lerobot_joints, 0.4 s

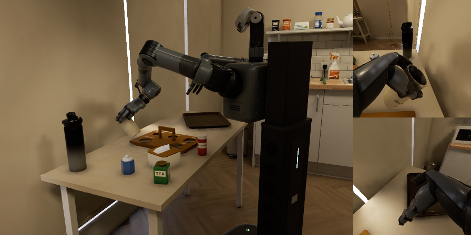R joints 75 61 -58 113 -134 93 -49, 598 -106 1003, 48 31 -82, 55 -84 0, 96, tips 17 -13 122, 29 106 123, 6 107 125, -18 107 121. L joints 107 60 -123 86 -106 87 0, 611 367 915, 54 32 -78, 52 -85 1, 64, tips 17 -5 124, 27 -86 125, 6 -86 125, -14 -43 56. Torso joints 578. Base. Camera -720 1089 1269, 75 -62 -24, -64 -77 -3
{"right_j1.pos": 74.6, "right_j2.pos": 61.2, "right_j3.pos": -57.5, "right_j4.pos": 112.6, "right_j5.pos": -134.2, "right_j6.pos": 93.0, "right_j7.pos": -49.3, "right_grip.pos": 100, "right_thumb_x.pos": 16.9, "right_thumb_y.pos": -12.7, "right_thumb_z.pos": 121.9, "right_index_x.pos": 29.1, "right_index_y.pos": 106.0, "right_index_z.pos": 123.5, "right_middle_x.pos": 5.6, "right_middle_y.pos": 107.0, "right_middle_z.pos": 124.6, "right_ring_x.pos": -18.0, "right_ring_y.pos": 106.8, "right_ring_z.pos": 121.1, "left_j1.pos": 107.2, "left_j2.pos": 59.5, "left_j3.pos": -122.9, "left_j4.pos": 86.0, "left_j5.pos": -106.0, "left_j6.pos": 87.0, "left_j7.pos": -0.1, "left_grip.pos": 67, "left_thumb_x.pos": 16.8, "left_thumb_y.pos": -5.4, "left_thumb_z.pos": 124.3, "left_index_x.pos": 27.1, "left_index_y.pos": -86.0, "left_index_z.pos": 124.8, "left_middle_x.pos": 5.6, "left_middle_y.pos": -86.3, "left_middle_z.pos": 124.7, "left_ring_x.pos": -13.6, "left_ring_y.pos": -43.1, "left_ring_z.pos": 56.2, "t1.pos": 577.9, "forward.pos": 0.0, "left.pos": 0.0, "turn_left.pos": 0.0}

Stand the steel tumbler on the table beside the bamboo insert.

{"right_j1.pos": 74.6, "right_j2.pos": 61.3, "right_j3.pos": -57.5, "right_j4.pos": 112.7, "right_j5.pos": -134.2, "right_j6.pos": 93.0, "right_j7.pos": -49.3, "right_grip.pos": 100, "right_thumb_x.pos": 16.8, "right_thumb_y.pos": -12.7, "right_thumb_z.pos": 121.9, "right_index_x.pos": 29.1, "right_index_y.pos": 105.9, "right_index_z.pos": 123.5, "right_middle_x.pos": 5.6, "right_middle_y.pos": 107.0, "right_middle_z.pos": 124.6, "right_ring_x.pos": -18.0, "right_ring_y.pos": 106.8, "right_ring_z.pos": 121.1, "left_j1.pos": 108.6, "left_j2.pos": 49.4, "left_j3.pos": -123.3, "left_j4.pos": 88.8, "left_j5.pos": -115.9, "left_j6.pos": 92.3, "left_j7.pos": 19.2, "left_grip.pos": 51, "left_thumb_x.pos": 19.4, "left_thumb_y.pos": -31.2, "left_thumb_z.pos": 122.2, "left_index_x.pos": 26.1, "left_index_y.pos": -71.5, "left_index_z.pos": 124.1, "left_middle_x.pos": 5.6, "left_middle_y.pos": -75.9, "left_middle_z.pos": 123.2, "left_ring_x.pos": -13.5, "left_ring_y.pos": -43.2, "left_ring_z.pos": 56.2, "t1.pos": 578.0, "forward.pos": 0.0, "left.pos": 0.0, "turn_left.pos": 0.0}
